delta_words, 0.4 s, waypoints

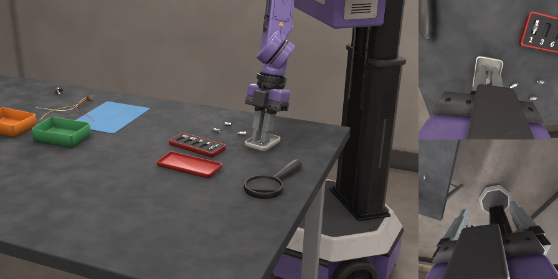R 53 319 1870, 0 100 0, -25 0 97, 94. L 126 604 1392, -15 97 -21, -81 0 58, 14. Camera 628, 0 40 92, 100 0 0

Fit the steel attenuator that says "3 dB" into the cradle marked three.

L left 13 up 25 near 5 tipaway 0
